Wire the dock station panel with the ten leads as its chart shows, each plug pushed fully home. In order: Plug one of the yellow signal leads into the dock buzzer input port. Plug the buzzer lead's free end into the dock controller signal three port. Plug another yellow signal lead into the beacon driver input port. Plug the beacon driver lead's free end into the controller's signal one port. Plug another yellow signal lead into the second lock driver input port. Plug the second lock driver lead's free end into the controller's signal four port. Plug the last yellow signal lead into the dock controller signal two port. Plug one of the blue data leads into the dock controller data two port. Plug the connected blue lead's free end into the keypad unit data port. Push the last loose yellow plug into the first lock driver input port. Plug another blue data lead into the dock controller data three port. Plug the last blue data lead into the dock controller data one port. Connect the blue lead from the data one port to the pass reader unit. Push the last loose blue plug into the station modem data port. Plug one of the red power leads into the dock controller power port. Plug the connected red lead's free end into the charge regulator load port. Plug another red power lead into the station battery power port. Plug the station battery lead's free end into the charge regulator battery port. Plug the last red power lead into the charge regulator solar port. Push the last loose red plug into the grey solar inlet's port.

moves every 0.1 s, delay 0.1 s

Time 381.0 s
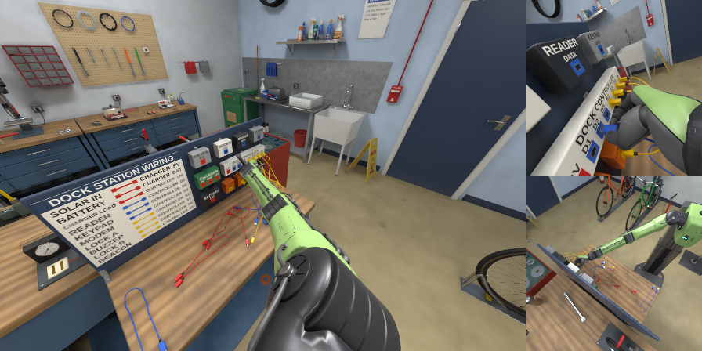C535 R471632455437554556569504573003t516534623i518559624m506545563r490542556e513600342 E440536

R494499492498502503500i505467482
R492498491497501501500
R491499492
R490499494499500501500
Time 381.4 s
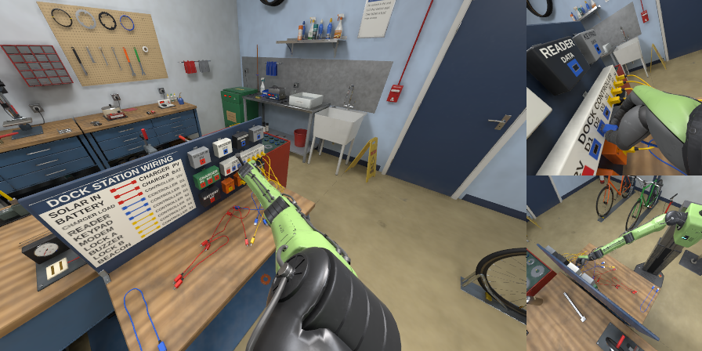C536 R470632452437553557571509570003t517535623i516559624m506545563r490543556e515602340 E440536

R490498494499500501500
R488499494499499501500
R486499495499499502500
R485499495
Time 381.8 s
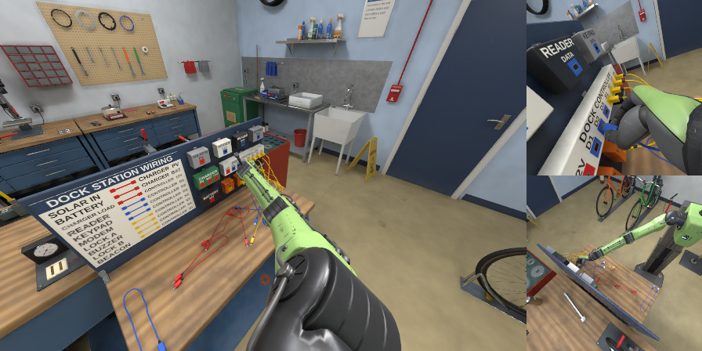C536 R469632452438554557572511569003t518535623i516560624m506545563r490543556e513602340 E440536

R484499495499499502500
R483499495t502532484
R483499496500498502500
R482499497501497502500
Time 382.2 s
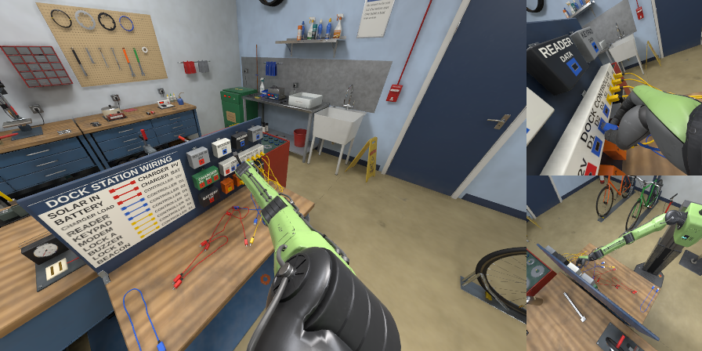C536 R468632452438554556572513568003t518535623i516560624m506545563r490543556e511601340 E440536

R482500497501497502500
hold
hold
R493500503503496497500t502529485i506468484
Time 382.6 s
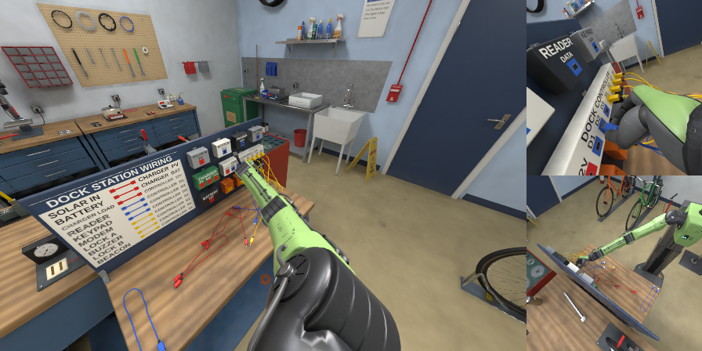C536 R467632452437553557572513568002t517536623i516561625m506545563r490543556e511601341 E440536

R502500507504494493500t502527487i506470486
R504501504503496495500t502526487i506472487
R504501499502499499500t502525488i505474488
R506502497501500500500t502525489
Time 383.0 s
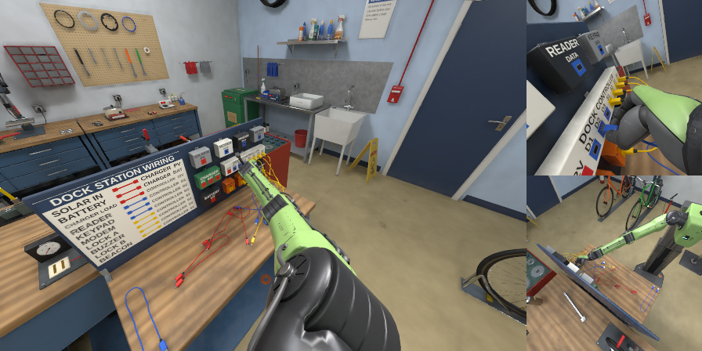C535 R471632454439555556570505571002t516535623i516560624m506545563r490543556e514601342 E440536

R508500495501501500500t502524489i505475489
R509499493
R507500492501500499500t503523490
R503501495
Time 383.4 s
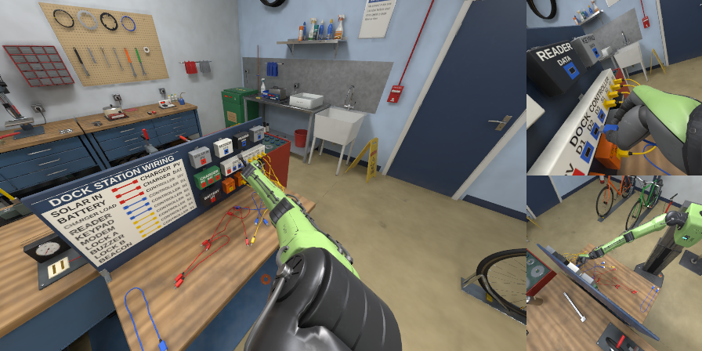C535 R475632452439555558571504570002t516535623i516560625m506545563r490543556e520603341 E440536

R500500498500500500500i505475489
R497500500
hold
hold
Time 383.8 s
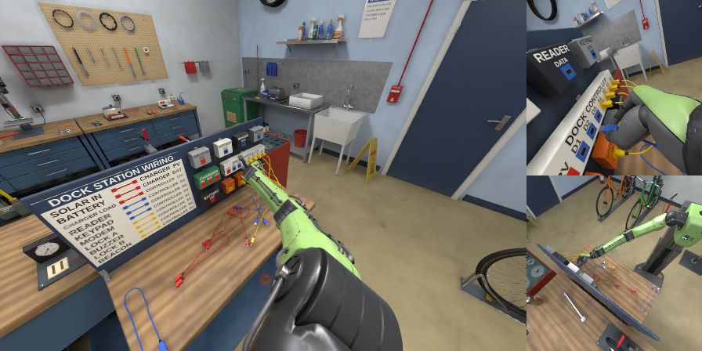C535 R475632451439555558571504571002t517535623i516560625m506545563r490543556e522604340 E440536

R500499499
R502499499
R508500495501500500500
R514500489502500500500
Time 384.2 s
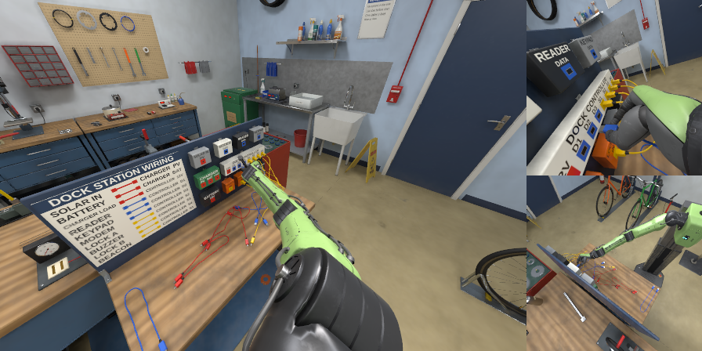C535 R475632451440555558571504571002t517535623i516560625m506545563r490543556e522604340 E440536

R517497481505496499500
R515495474507490499500
R506502468506483498500
R499512466504477497500
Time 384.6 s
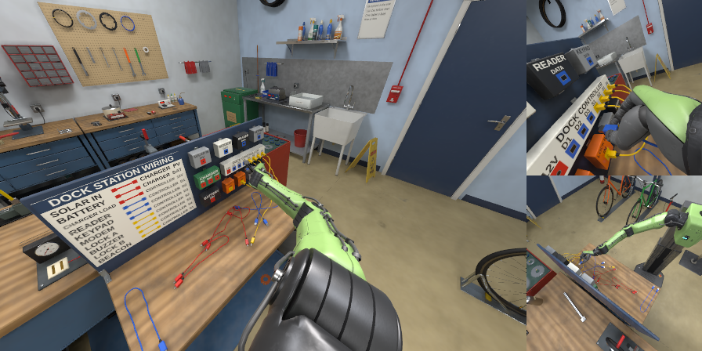C535 R482631443437551558566497575002t517535623i516560625m506545563r490543556e540603337 E440536

R502526466500474496500
R510536466496474495500
R520540467494477495500
R526539467493479494500
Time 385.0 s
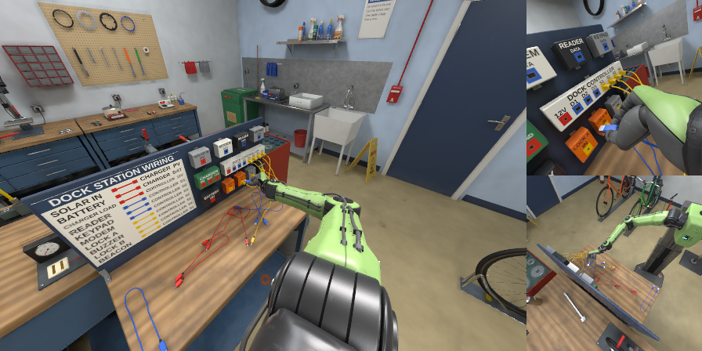C535 R483641428423555533535494593002t517535623i516560625m506545563r490543556e556595335 E440536

R529535467493479494500
R531532465493479495500
R533528464494479495500
R535523464496478496500
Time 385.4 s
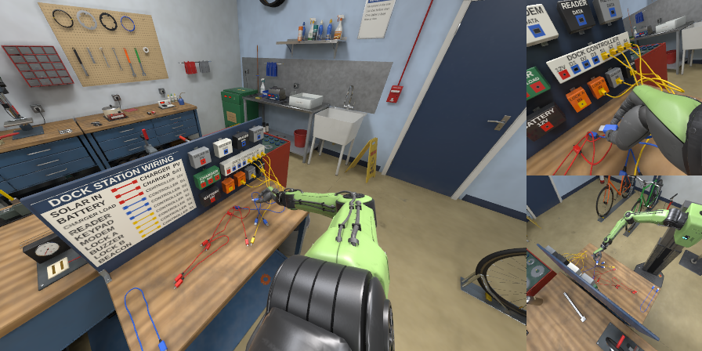C535 R495657412422563502504502600002t517535623i516560625m506545563r490543556e563590333 E440536

R536519464499478498500
R535517463502479499500
R532522463506482499500
R527527465509487500500
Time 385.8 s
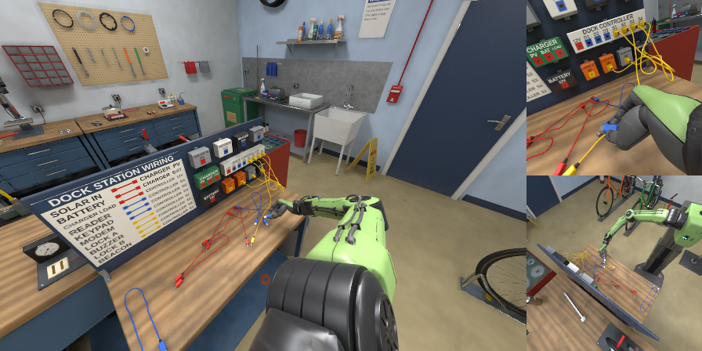C535 R511667395428566477472504596002t517535623i516560625m506545563r490543556e568590329 E440536

R515527475507495499500
R504523486505501498500
R499514494
hold
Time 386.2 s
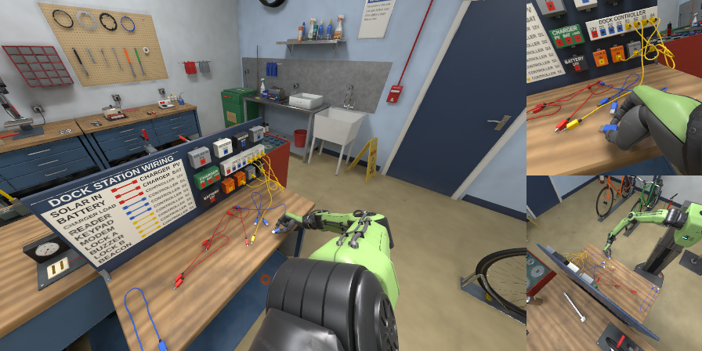C535 R518678385432569477463494593002t517535623i516560625m506545563r490543556e569599322 E440536

hold
hold
hold
hold
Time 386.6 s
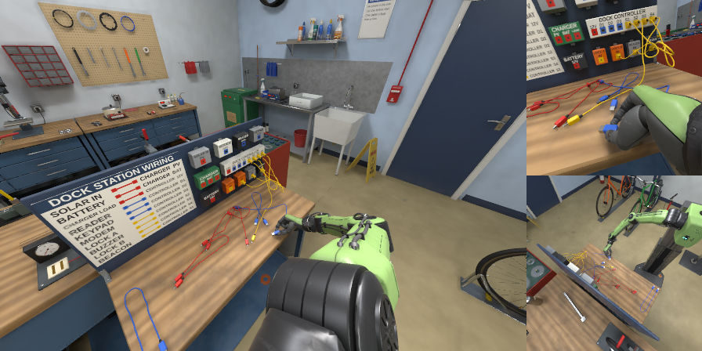C535 R518680384432570478463494593002t517535623i516560625m506545563r490543556e570600321 E440536

Rt503522491
R500500501
hold
R500500500500500500500
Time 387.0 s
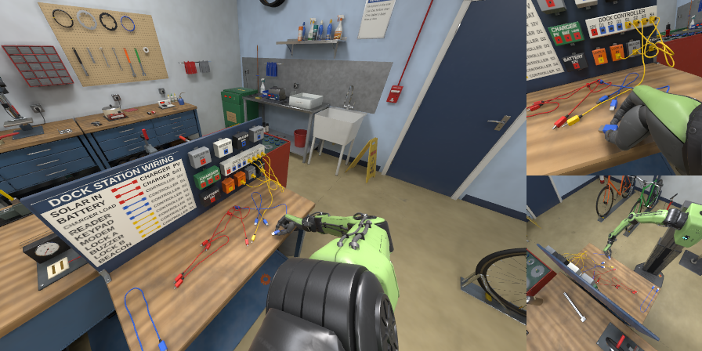C535 R518679384432570478464494593002t517535623i516560625m506545563r490543556e570599322 E440536

hold
hold
R494502497
R488504493
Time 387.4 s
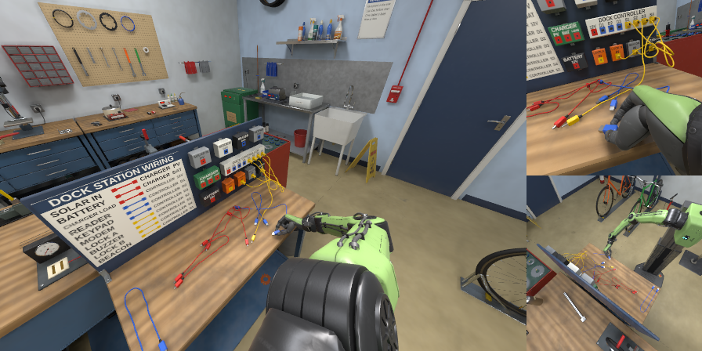C535 R518680384432570478464494593002t517535623i516560624m506545563r490543556e569600322 E440536

R484505491
R483505491
R484504492
R487502493
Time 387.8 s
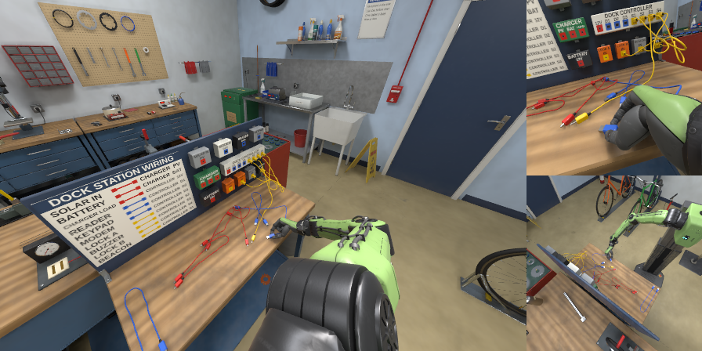C535 R511682381432570478464494593002t517535623i516560624m506545563r490543556e570601320 E440536

R491501495
R494500497
hold
hold
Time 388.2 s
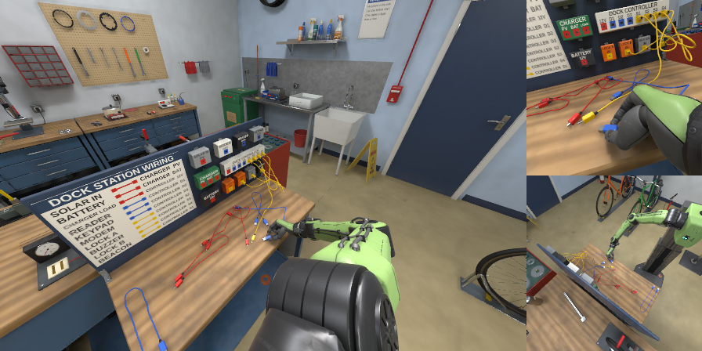C535 R508682379432570478463494593002t517535623i516560624m506545563r490543556e570601320 E440536

hold
Rt501512496i502487495
Rt500501500i500499500
R500499500t500499500i500501500
R501499501t500498500i500503500
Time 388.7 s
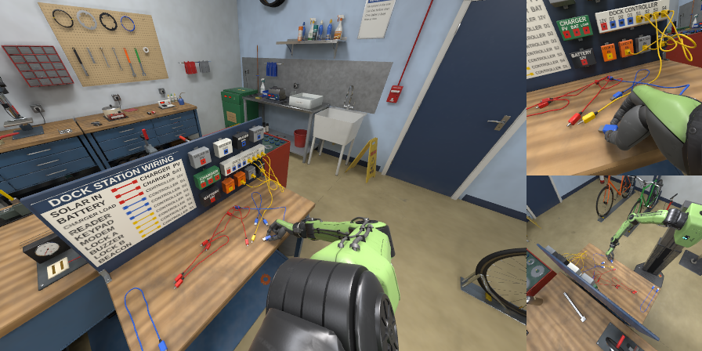C535 R508682379432570478463494593004t517534623i516560625m506545563r490543556e570601320 E440536

R501499501t500497500i500503500
R502497501
R508492503498498501500i500501500
R515486505497496502500
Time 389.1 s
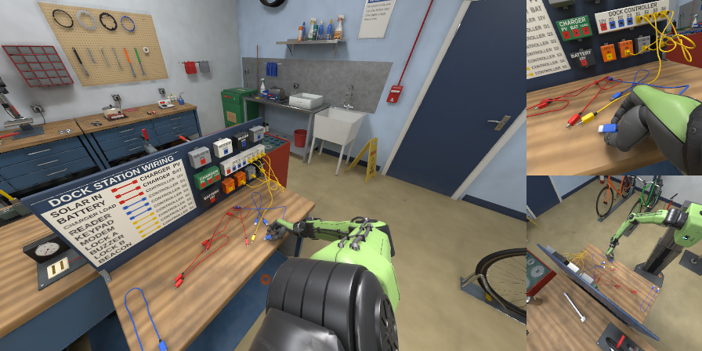C535 R508682379432570478463494593009t517531624i516564625m506545563r490543556e570601320 E440536

R522478509495494503500t500498500m500499504r500499504
R525472511494495504500t499497500i500501500r500498506
R523481509494499504500t498497501m500499508r500497507
R517495505496503504500t498496501i499504501r500499505
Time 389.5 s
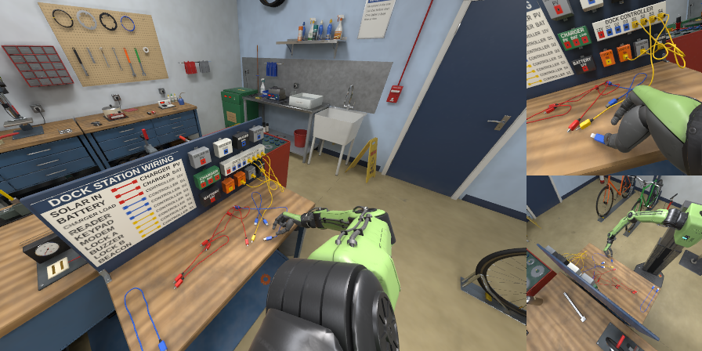C535 R517672383431565468457499590010t517529624i516565625m506544566r490542560e570594325 E440536

R507508500499506502500m500501504r500499504
R500515498502506500500m500500502r500500502
R498512498m500500502
R499504499501501499500
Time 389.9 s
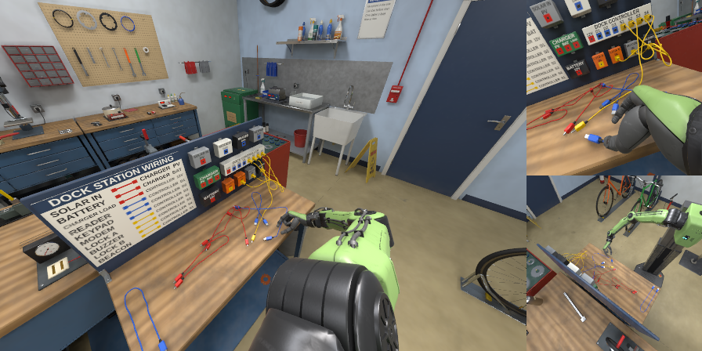C535 R521674384427562471463500593016t515526625i515569626m507544572r490540565e569598323 E440536

Rm500500502
hold
R498500499
R489502496498501499500
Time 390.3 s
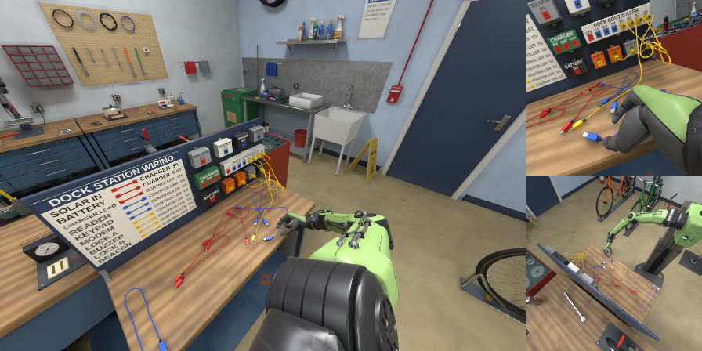C535 R521675384427563472463499593016t515525625i515569626m507543574r490540566e570598322 E440536

R479504492496502499500
R474507490496503498500
R474510489498505497500
R481511491499505497500
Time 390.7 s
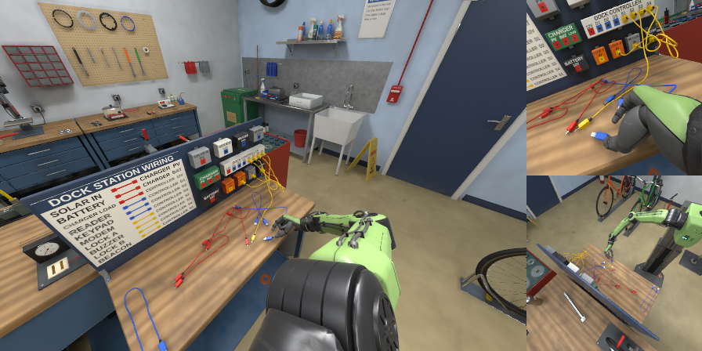C535 R513677381428563471466504594016t515525625i515569626m507543574r490540566e570598322 E440536

R488511494500505498500
R494509498501503499500
R498507499501501500500
R500504500
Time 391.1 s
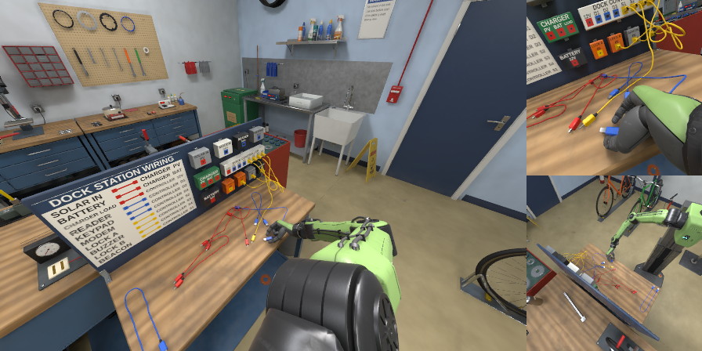C535 R507682378428565476473505596016t515525625i515569626m507543574r490540566e571601319 E440536

hold
hold
R500500500500500500500
Rt500501500i500498500
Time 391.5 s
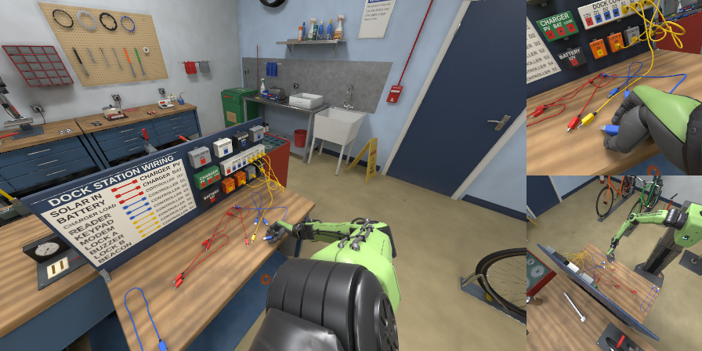C535 R507683378428565477473504596016t515525625i515568626m507543574r490540566e571601319 E440536

R502501501500501500500t501508498i501492498m500500499
R503501501t501515496i502485496m500500497r500500497
R503501500500501500500t502522493i503478492
Rt502522492i503479491m500500497r500500497
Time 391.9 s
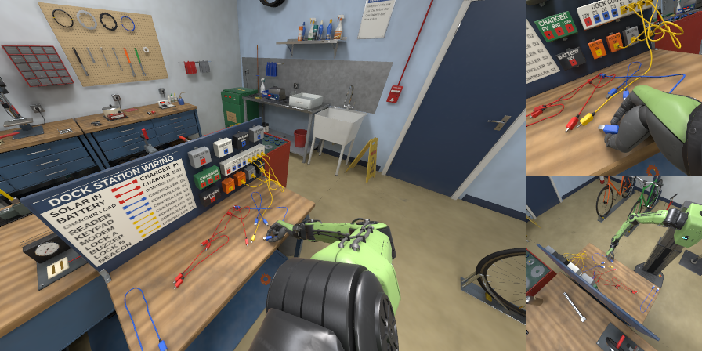C535 R508683379427565477474504596004t516532623i516560624m507543573r490540565e570602319 E440536

Rt502517494i503483493m500500497r500500497
Rt501518493i503483493m500500497
Rt502519493i504482493m500500497r500500497
Rt502520492i504480492m500500497r500501497
